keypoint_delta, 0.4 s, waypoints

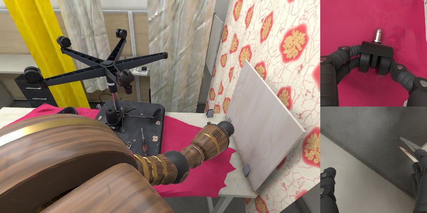R 534 265 -100, 0 100 0, -67 0 74, 126, tips 0 -75 145, 23 74 147, 0 74 147, -23 74 147. L 279 776 569, -4 95 31, 98 -2 21, 40, tips 0 29 144, 23 -26 146, 0 -28 146, -23 -77 145. Camera 814, 0 65 76, 100 0 0

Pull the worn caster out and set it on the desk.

R500500500 L500500500505500501494501499t500503500i500496500m500496500r500499500
